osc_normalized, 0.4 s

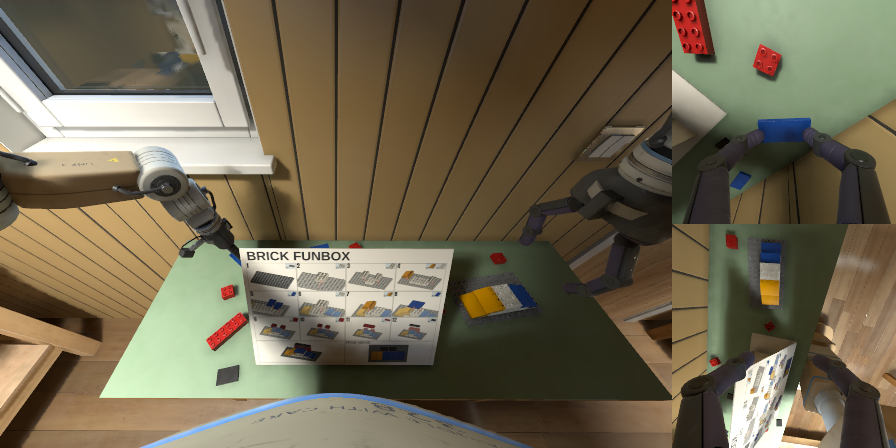R 278 -316 341, 0 0 -100, -99 -17 0, 67, tips 0 -42 146, 0 41 146. L 456 277 92, 11 -9 -99, 63 78 0, 44, tips 0 30 146, 0 -31 147. Base. Head 0 48. Camera 97 0 624, 67 0 -74, 0 -100 0

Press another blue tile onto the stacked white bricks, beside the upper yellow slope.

[0.000, -0.005, -0.002, 0.000, 0.000, 0.000, -0.06, 0.000, 0.000, 0.000, 0.000, 0.000, 0.000, -0.116, -0.421, 0.061, 0.000, 0.000, 0.000, 0.54, 0.000, 0.000, 0.000, 0.000, 0.000, 0.000, 0.000, 0.000, 0.000, 0.000, 0.000]
